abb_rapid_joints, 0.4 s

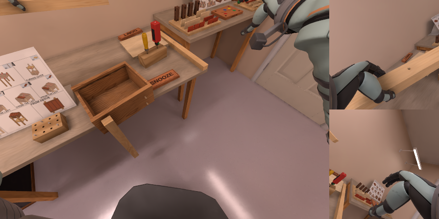R joints 65 46 -16 124 53 -92 69, 590 -136 1135, 68 18 -71, 69 18 70, 64, tips 12 1 105, 18 77 106, 4 78 105. L joints 87 69 -10 38 86 -98 46, 652 563 1130, 23 -32 -92, -86 -51 -4, 34, tips 12 -15 104, 18 -61 105, 4 -61 106. Torso joints 179. Base. Head 8 44. Camera 183 12 1282, 54 10 -83, 13 -99 -3
T_ROB_R: MoveAbsJ [64.8,45.8,-16.0,123.8,52.9,-92.4,69.4], vmax, fine, tool0;
T_ROB_R: g_MoveTo 64.1;
T_ROB_R: Set_thumb [12.4,0.8,104.8];
T_ROB_R: Set_index [17.9,77.4,105.6];
T_ROB_R: Set_middle [3.5,77.6,105.3];
T_ROB_L: MoveAbsJ [86.6,69.0,-10.3,37.8,86.3,-98.0,45.8], vmax, fine, tool0;
T_ROB_L: g_MoveTo 33.7;
T_ROB_L: Set_thumb [11.6,-14.7,104.4];
T_ROB_L: Set_index [17.7,-60.7,105.4];
T_ROB_L: Set_middle [4.4,-61.2,105.8];
Set_torso [178.6];
Set_base [0.0,0.0,0.0];
Set_head [7.8,44.4];

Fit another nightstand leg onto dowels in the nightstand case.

T_ROB_R: MoveAbsJ [64.9,45.8,-15.9,123.9,53.0,-92.5,69.4], vmax, fine, tool0;
T_ROB_R: g_MoveTo 64.6;
T_ROB_R: Set_index [17.9,77.3,105.7];
T_ROB_R: Set_middle [3.5,77.8,104.8];
T_ROB_L: MoveAbsJ [72.3,70.3,-7.1,70.1,93.5,-102.2,57.7], vmax, fine, tool0;
T_ROB_L: g_MoveTo 18.8;
T_ROB_L: Set_thumb [16.6,-47.7,93.4];
T_ROB_L: Set_index [16.9,-39.1,98.3];
T_ROB_L: Set_middle [4.5,-47.4,100.9];
Set_base [0.0,-0.3,0.0];
